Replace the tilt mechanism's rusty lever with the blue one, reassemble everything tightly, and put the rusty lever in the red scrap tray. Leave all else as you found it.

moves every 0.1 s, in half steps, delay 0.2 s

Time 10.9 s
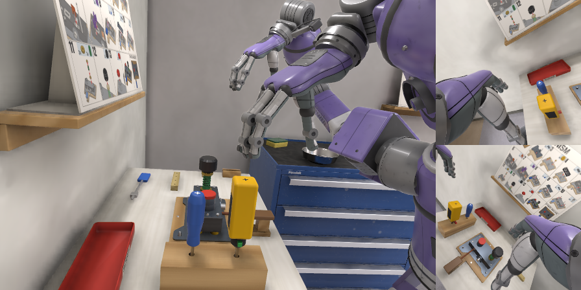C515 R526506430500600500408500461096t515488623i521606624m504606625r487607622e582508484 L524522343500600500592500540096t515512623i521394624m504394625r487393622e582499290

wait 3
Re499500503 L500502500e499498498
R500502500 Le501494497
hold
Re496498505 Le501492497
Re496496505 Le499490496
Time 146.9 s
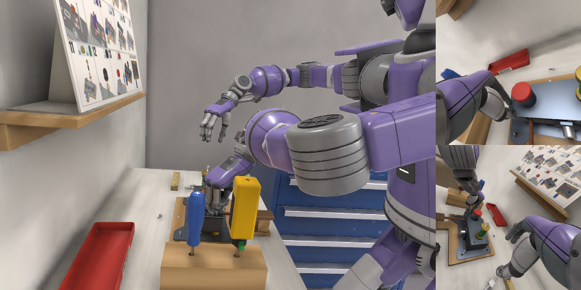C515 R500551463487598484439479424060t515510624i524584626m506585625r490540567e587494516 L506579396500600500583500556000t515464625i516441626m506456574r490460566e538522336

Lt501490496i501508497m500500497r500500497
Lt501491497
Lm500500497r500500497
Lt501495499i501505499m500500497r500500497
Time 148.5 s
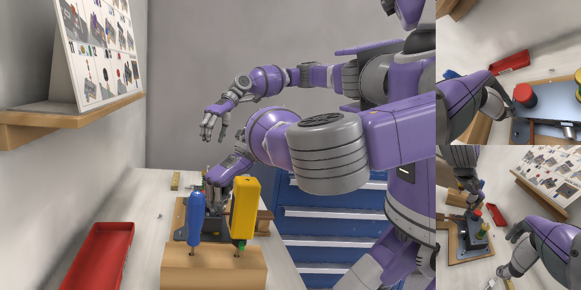C515 R500551463487598484439479424060t515510624i524584626m506585625r490540567e587494516 L506577396500600500583500556000t515462624i516443625m506456567r490459560e538522336

hold
R494508494t500504500i500497500m500496500 L500500500501504502500
R485520484498498501500t500506500i500491500m500490500 L502498499502508503500t502496499m500500501
R472538468497496502500i500495500m500495500 L503498498505514504500
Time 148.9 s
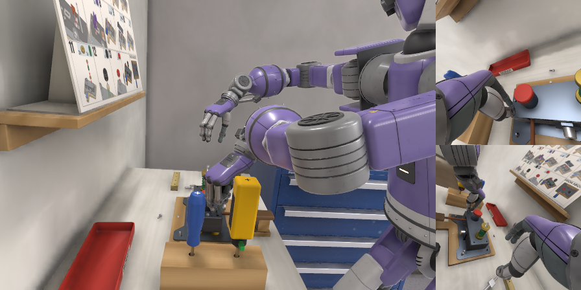C515 R500551463487598484439479424059t515510624i524584626m506584625r490540567e587494516 L506577396500600500583500556000t515462624i516443625m506456567r490459560e538521336

R461554454495494503500t500504500i500495500m500495500 L503500498507522507500e500490467
R451566443495494503500t500504500i500497500m500497500 L502500496508526509500
R446572439495494503500 L504498495509530511500
R449570440495494503500t501509499i499494499m500495499r500500498e423536466 L504498495511532510500
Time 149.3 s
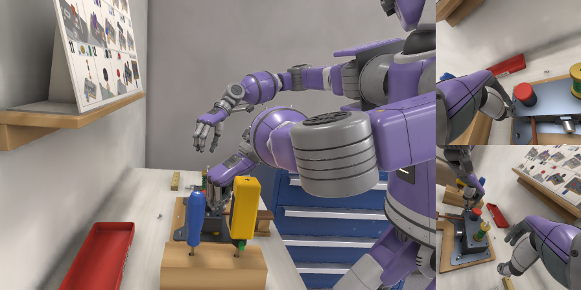C515 R494560455486597481442476422046t515516624i524577626m506577625r490540567e579498515 L506577396496600504589502546000t516462625i516443625m506456568r490459560e538521332

R455562448495494503500t500501500i500499500m500499500r500500499e435534466 L506500494511532510500
R466544462496496505500m500501500 L507498496510528508500
R480530477498498504500r500500501 L505498497507524507500
R491512489i500501500 L503498498506518506500
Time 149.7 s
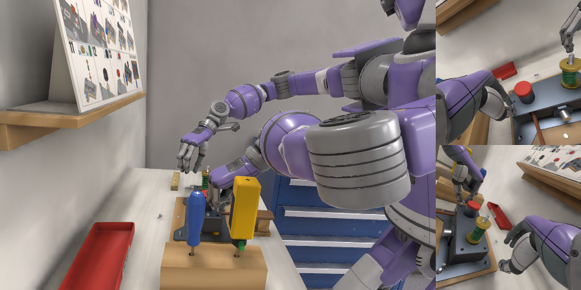C515 R484574443485596476446472421037t515521624i523573625m506573625r490540565e563506508 L507576395491599513597506525000t516462625i516443625m506456568r490459560e540519322

L502500499505512504500
hold
L500500500
hold
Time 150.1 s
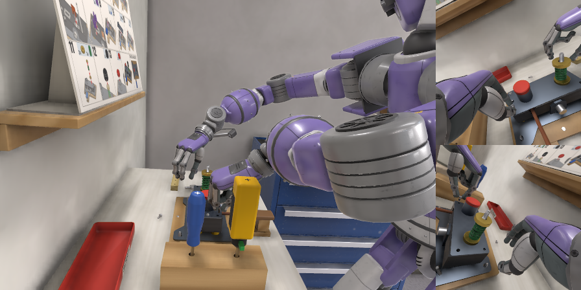C515 R482577441484596476447471420041t515519624i524574626m506575625r490540566e559509506 L508576395489598518599509514000t516462625i516443625m506456568r490459560e542518315

hold
L498502497
L495506496
L496508498
L499508498
L500508500t499496499
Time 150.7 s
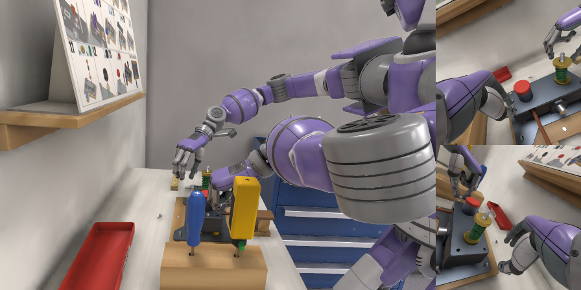C515 R482577441484596476447471421041t515519624i524574626m506575625r490540566e559509506 L507577394489598518599508514000t516462625i516443625m506456568r490459560e542519315

L500508500
L500508500
L500508500
L500506500
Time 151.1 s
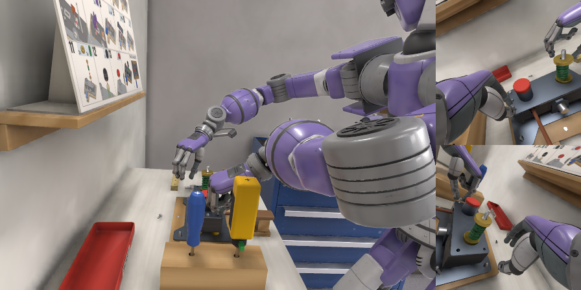C515 R482577441484596476447471421041t515519624i524574626m506575625r490540566e559509506 L507578394489598518599508514000t515462625i516443625m506456568r490459560e542520315

hold
hold
L501500502t501495498i500505498m500500499e497492502
Lt501497499i500504499
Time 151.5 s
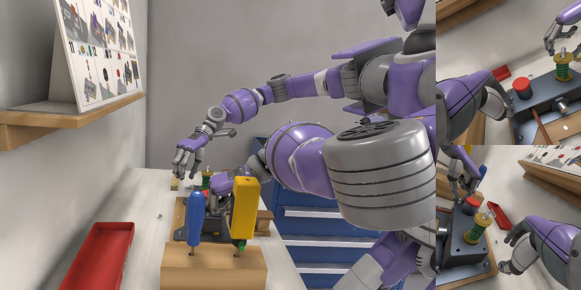C515 R482577441484596476447471421041t515519624i524574626m506575625r490540566e559509506 L507579394489598518599508514000t515462625i516443625m506456568r490459560e543520315

L499498503
hold
L501502502
hold
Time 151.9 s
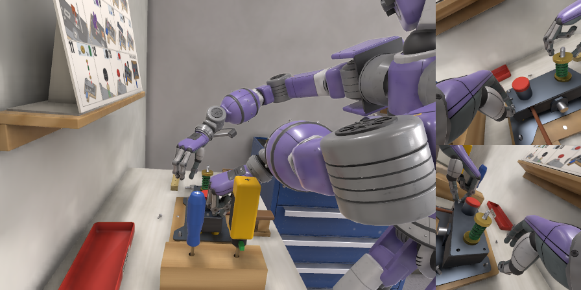C515 R482577441484596476447471421041t515519624i524574626m506575625r490540566e559509506 L507579394489598518599508514000t515462624i516444625m506456568r490459560e542519315

L500502500
hold
hold
hold
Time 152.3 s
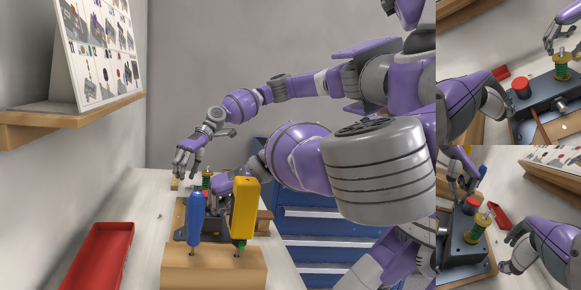C515 R482577441484596476447471421041t515519624i524574626m506575625r490540566e559509506 L507580395489598518599508514000t515462624i516444625m506456567r490459560e542520315

Lt500498499i500502499
Lt499500500i500501500
Lt500501500i500499500
Lt500502500i500498500
Lt501502500i500497500
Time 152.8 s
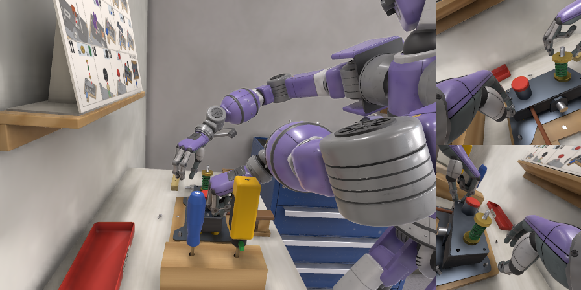C515 R482577441484596476447471421041t515519624i524574626m506575625r490540566e559509506 L507580395489598518599508514000t515463624i516443625m506456567r490459560e542520315

Lt500503500i499497500
Lt500505500i499496500m500500502r500501502
Lm500501504r500501504
Lm500501505r500501505
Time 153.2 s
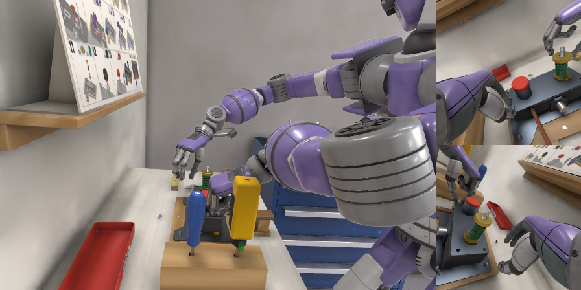C515 R482577441484596476447471421041t515519624i524574626m506575625r490540566e559509506 L507580395489598518599508514002t515465624i516441625m506456568r490459560e542520315

hold
L500500500497500499500i500499500m500500502r500500502
L499500503496500498500m500500502
L499498506492498495500
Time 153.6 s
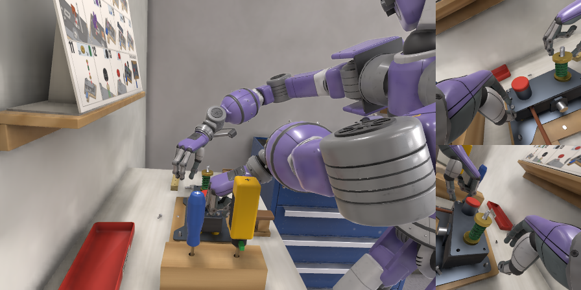C515 R482577441484596476447471421041t515519624i524574626m506575625r490540566e559509506 L507580395489598518599508514006t515469624i515438625m506457573r490460565e542520315

L497498507486496490500
L497498507481496489500
L495498508481494489500
L497500507485494491500
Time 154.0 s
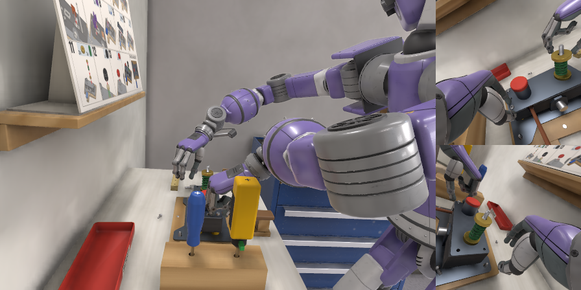C515 R482577441484596476447471421041t515519624i524574626m506575625r490540566e559508506 L507580395493599512599506515007t515469624i515437625m506457574r490460566e541519319

L499500506488498493500
hold
L500502500499500498500
hold
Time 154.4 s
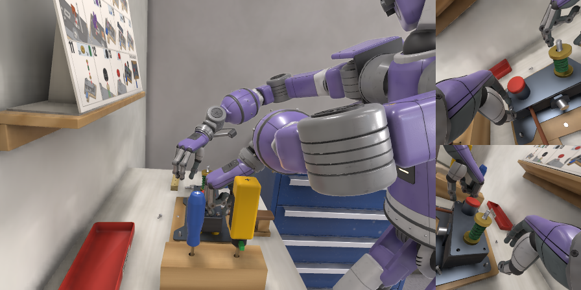C515 R482577441484596476447471421041t515519624i524574626m506575625r490540566e559508506 L507579396499600500598501517007t515469624i515437625m506457574r490460566e538517326

hold
Lt500495500i500505500
hold
Lt500495500i500505500
Lt500495500i501506500
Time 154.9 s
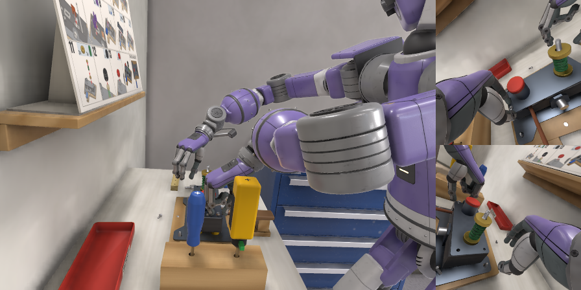C515 R482577441484596476447471421041t515519624i524574626m506575625r490540566e559508506 L507579396500600500598500517006t515468624i515438626m506457574r490460566e538517326

Lt500499500i501506500
Lt500501500i501507500
Lt500496498i500505498
Lt501490497i501508496m500500498r500500499
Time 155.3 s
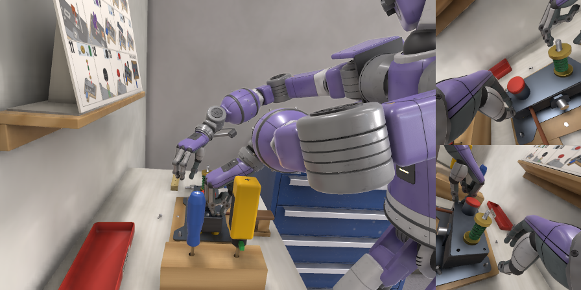C515 R482577441484596476447471421041t515519624i524574626m506575625r490540566e559509506 L507579396500600500598500518000t515464625i516443626m506457574r490460566e538517326

Lt501484495i502511495m500500497r500500497
Lt502484495i502512494m500500497
L500502500m500500497r500500497
Lt502488496m500500497r500500497
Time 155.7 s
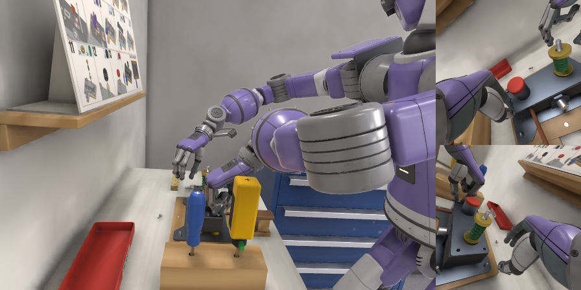C515 R482577441484596476447471421041t515519624i524574626m506575625r490540566e559509506 L507579396500600500598500518000t515463624i516445626m506457573r490460564e538517326

Lt502493498i501506498m500500497
Lm500500497r500499498
hold
hold
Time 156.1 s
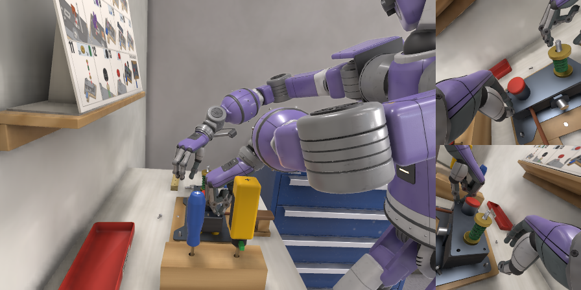C515 R482577441484596476447471421041t515519624i524574626m506575625r490540566e559509506 L507579396500600500598500517000t515461624i516446625m506457569r490460560e538517326

hold
L500502500
hold
L500500500
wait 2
Lt501494498m500500501
hold
Lt501495498r500500501
Lt500498499i500503499m500500501r500500502
Lt500504500i500497500m500501503r500501504
Lt500507501i499493500m500501504r500501505
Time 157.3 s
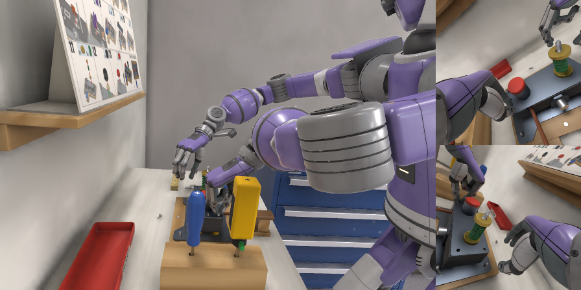C515 R482577441484596476447471421041t515519624i524574626m506575625r490540566e559508506 L507579396500600500598500517000t515460623i516446625m506457568r490459560e538517326

Lt500507501i499493500r500501504
Lm500500502
L498498501t500502500m500499502r500500501
L500488500
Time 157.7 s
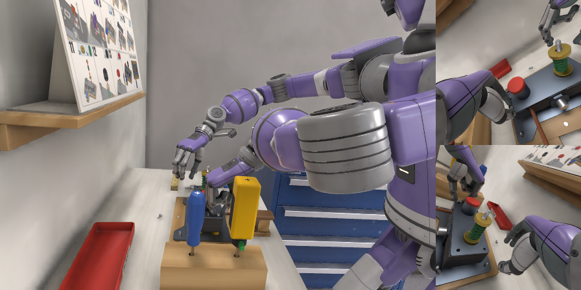C515 R482577441484596476447471421041t515519624i524574626m506575625r490540566e559509506 L507579396500600500598500517003t515467624i516440625m507457572r490460565e538517326

R499498503 L500474500
R500492507 L500460500e493474500
R500480514 L499450498e492466498
R501460528 L501442497500508500500
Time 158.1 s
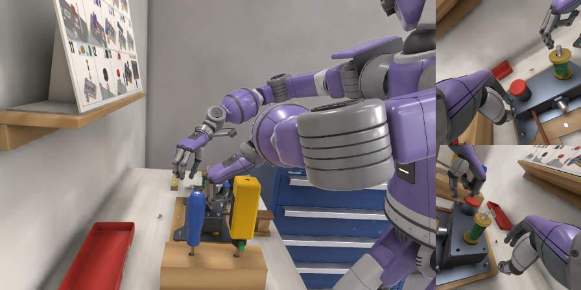C515 R482576442484596476447471421041t515519624i524574626m506575625r490540566e559508506 L507576396500600500598500517005t515468624i515438625m507457574r490460566e538516326

R503444541 L501434494500516500500t500503500i500497500
R516438547502502499500 L502418492500530500500t500509500i500491500
R532440549502504496500t500497500i500503500m500503500 L504404488499542498500t500514500i500486500e508434450
R548446548506506494500t500492500i500509500m500508500 L505394482499550498500t500517500i499483500e516428437
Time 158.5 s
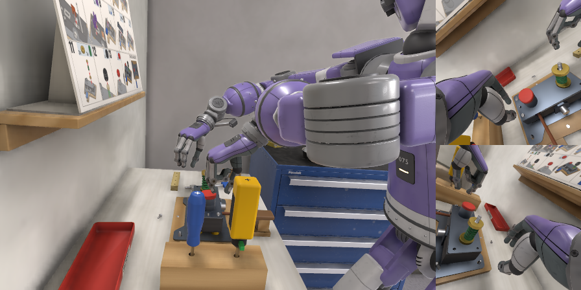C515 R482567448484596476447471421041t515519624i524574626m506575625r490540566e563505508 L507563395500600500600500510008t515470624i515437625m507456574r490460566e537509323

R558456541506506494500t500491500i500509500m500509500 L507398474500552500500t500518500i499483500e526438430
R558460538507506496500 L508416464500558500500t500518500i500483500e539454420
R553464534507506496500i500503500 L511438455499564498500t500518500i500483500
R539472527505506497500 L511456447500566500500t500518499i500484499
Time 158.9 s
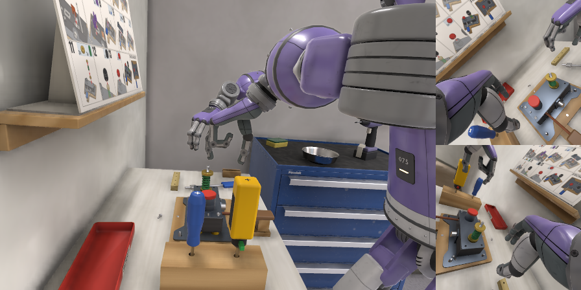C515 R493557458486597480442476422056t515511624i524583626m506583625r490540566e575499514 L508541391499600500596501473039t515490624i515416625m507456574r490460566e540495311

R525484517 L512474445502568499500t500514498i500487498
R513492508 L514486441501568497500
L513492436499568498500
L516494433500568500500
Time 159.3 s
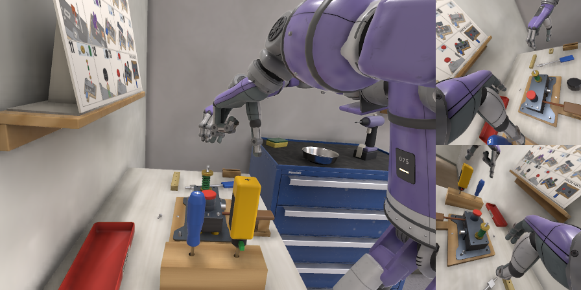C515 R500551463487598484439479423060t515510624i524584626m506584625r490540566e586495516 L511533380500600500573500432070t515511623i515395624m507456574r490460566e550492294

L517496434500568500500
L516496440500564500500
L513498446499556498500
L510498460499542498500
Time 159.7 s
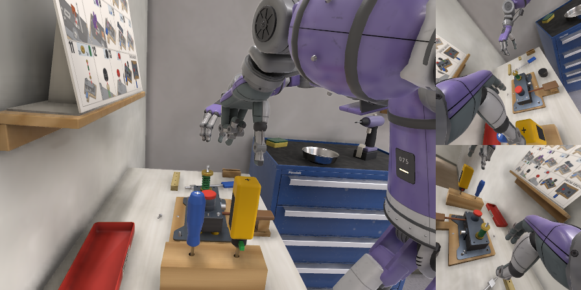C515 R500551463487598483439479423060t515510624i524584626m506584625r490540566e587494516 L514532366499600500533500406072t515513623i515394624m507456574r490460566e561495284

L505500475499528498500
L502500489
L501500497500504500500e500492500
hold
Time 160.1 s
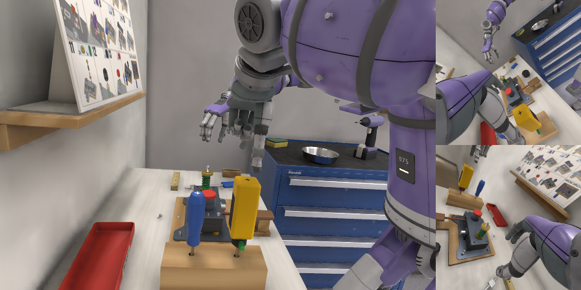C515 R500551463487598483439479423060t515510624i524584626m506584625r490540566e587494516 L516531359500600500507500400072t515513623i515394624m507456574r490460566e563497282

hold
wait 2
Li502500500m499500504
Li504500500m499495523
Li507500500m498472544
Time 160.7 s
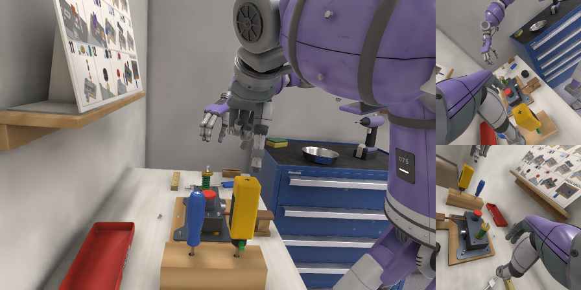C515 R500551463487598483439479423060t515510624i524584626m506584625r490540566e587494516 L516531359500600500506500400072t515513623i515394624m507456574r490460566e563496282

Li507499500m499448543
Lm499447525
Lm503463507
hold
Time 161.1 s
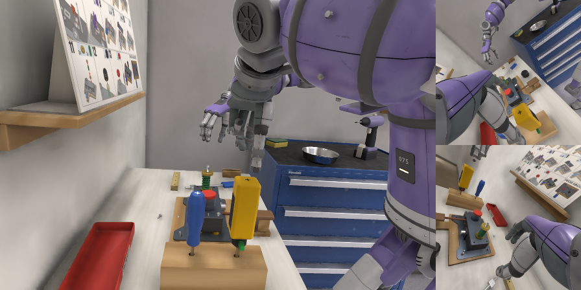C515 R500551463487598483439479423060t515510624i524584626m506584625r490540566e587494516 L516531359500600500506500400085t515513623i522394624m503431618r490460566e563496282

hold
hold
hold
hold
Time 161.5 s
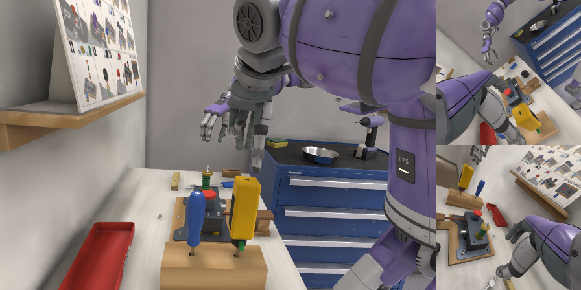C515 R500551463487598483439479423060t515510624i524584626m506584625r490540566e587494516 L516531359500600500506500400096t515513623i524394624m506394625r490460566e563496282

hold
L502510499498498501500t500493502i500505502m500501500
L502524499498496501500t500486502i500512502m500507500
L503546501500494500500t500483501i500516501m500512500
L504560499499494498500t500487500m500512500
L504566499t500491500i500509499m500512500
L500560500i500505500m500510500
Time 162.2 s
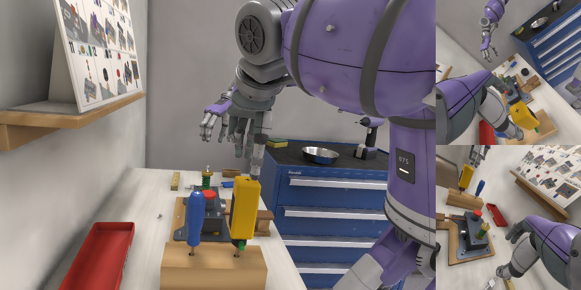C515 R500551463487598483439479423060t515510624i524584626m506584625r490540566e587494516 L516536359500600500509500400081t515500625i524406626m506401625r490460566e564499281

L500546500i500504500m500505500
L500530500t500498500i500501500m500500499
L500514500t500493500i500503500m500501500r500500499
L500504500t500500499i500501500m500502500r500500501
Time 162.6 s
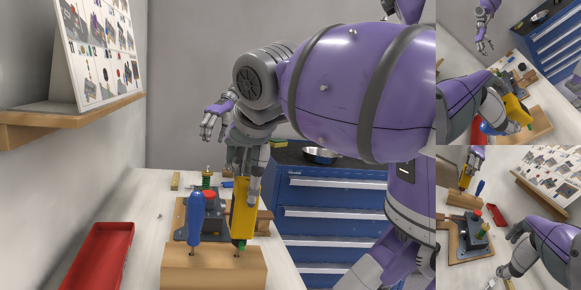C515 R500551463487598483439479423060t515510624i524584626m506584625r490540566e587494516 L516548359500600499510499401062t515491625i524415625m506414625r490460566e565504281

Lt500502500r500500501
Lt500497500i500505500m500504500
Lm500505500
Li500505500m500505500
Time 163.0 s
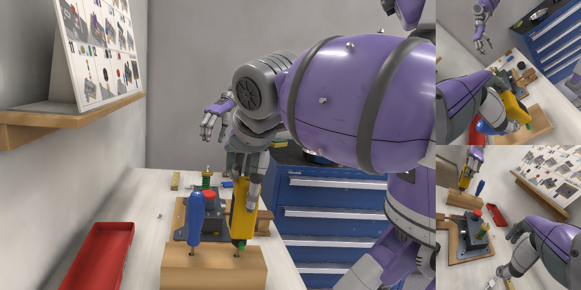C515 R500551463487598483439479423060t515510624i524584626m506584625r490540566e587494516 L516550359500600499510499401058t515489624i524416625m506415625r490460566e565505281

Lt500496500i500505500m500505500
Lt500496500i500505500m500505500
Li500505500m500505500
Lt500496500i500505500m500505500
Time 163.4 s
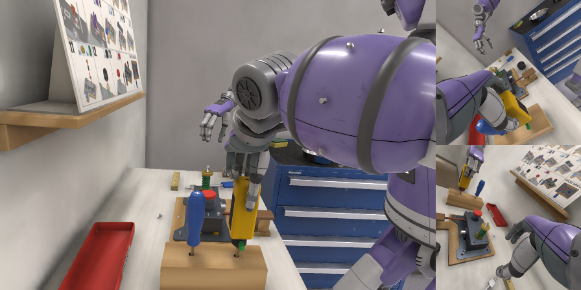C515 R500551463487598483439479423060t515510624i524584626m506584625r490540566e587494516 L516550359500600499510499401047t515484624i524422625m506421625r490460567e565505281

Lt500496500i500505500m500505500
Lt500501500i500499500m500505500
Lt500492499i500504499m500503499r500500499
Lt502474493i499512497m500510496r500500497
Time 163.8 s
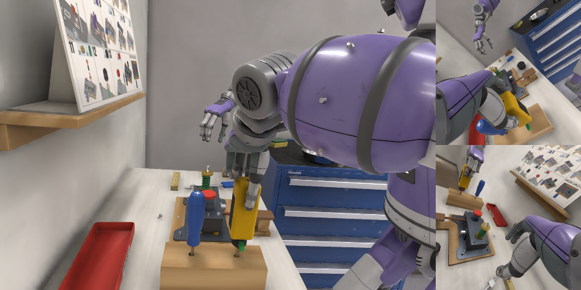C515 R500551463487598483439479423060t515510624i524584626m506584625r490540566e587494516 L516550359500600499510499401039t515482625i524428626m506427625r490460567e565505281

Lt504459485i498520494m499517493
Lt505456482i497522493m499520492r500500497
Li497524493m499522491r500500497
Lr500500497
Lr500500497
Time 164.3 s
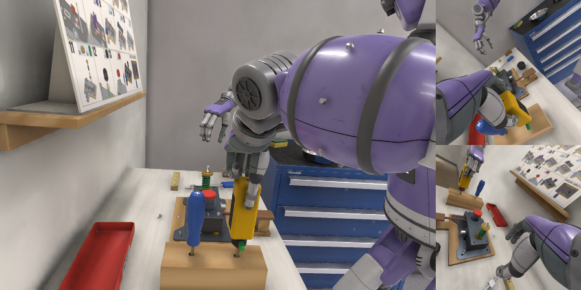C515 R500551463487598483439479423060t515510624i524584626m506584625r490540566e587494516 L516550359500600499510499401035t515479624i524428625m506428625r490460563e565505281

Lr500500497
hold
Lr500499497
hold
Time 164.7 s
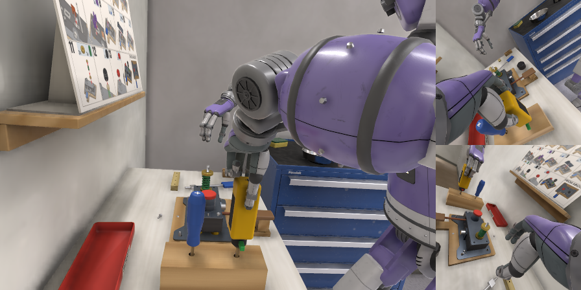C515 R500551463487598483439479423060t515510624i524584626m506584625r490540566e587494516 L516550359500600499510499401035t515478624i523428625m505428625r490460560e565505281

hold
L500488500r500499499
L501474502
L501450502e498472497
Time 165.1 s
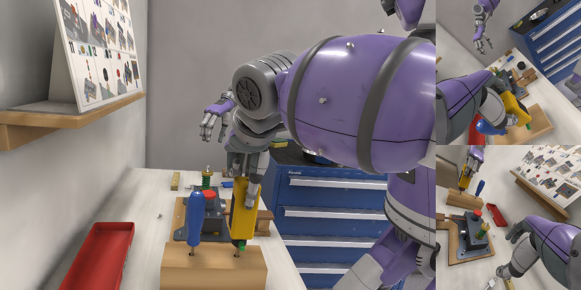C515 R500551463487598483439479423060t515510624i524584626m506584625r490540566e587494516 L516550359500600499510499401035t515478624i523428625m505428625r490459557e565505281

L501428502
L501416502
L501414504501498502500
L496422519500490500500
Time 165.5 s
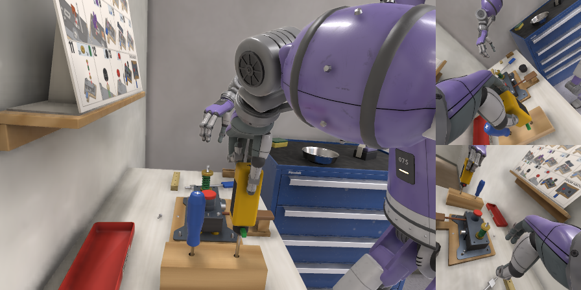C515 R500552463487598483439479423060t515510624i524584626m506584625r490540566e587495516 L517541359500600499510499401035t515479624i523428625m505428625r490458556e564500281

L492438539502478499500
L481462567502460499500e468464528
L477484589502448499500e456462543
L473494601502442499500e446466557
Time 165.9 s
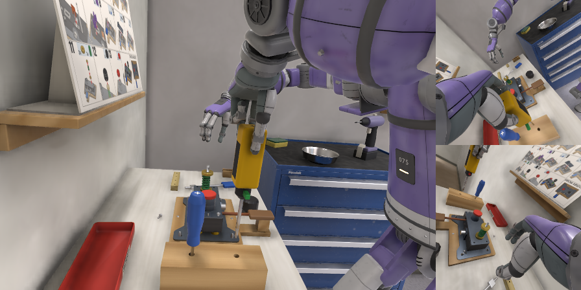C515 R500551463487598483439479423060t515510624i524584626m506584625r490540566e587495516 L516525363500600500518500402035t515479624i523428625m505428625r490458556e561494283

L472498604502438499500e442464569
L473500601503438501500e443462578
L475504590503444501500t504457482r500499500
L483524561501462502500
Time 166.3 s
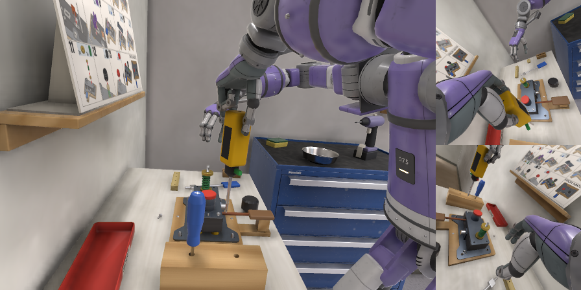C515 R500551463487598484439479423060t515510624i524584626m506584625r490540566e587494516 L511524383502600500555499417035t515479624i523428625m505428625r490458556e551486294

L491538527
L499542506
L500528500
L500512500
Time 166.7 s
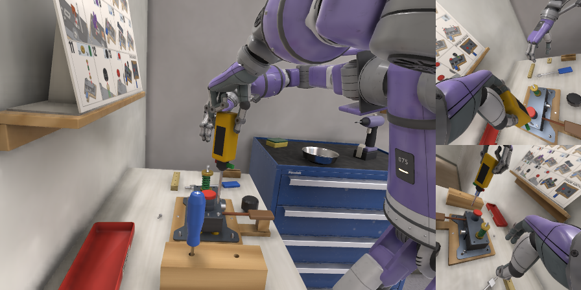C515 R500551463487598483439479423060t515510624i524584626m506584625r490540566e587495516 L507528396501600501576500435035t515479624i523428625m505428625r490457556e543484306

L500504500500500500500
hold
hold
L503498501
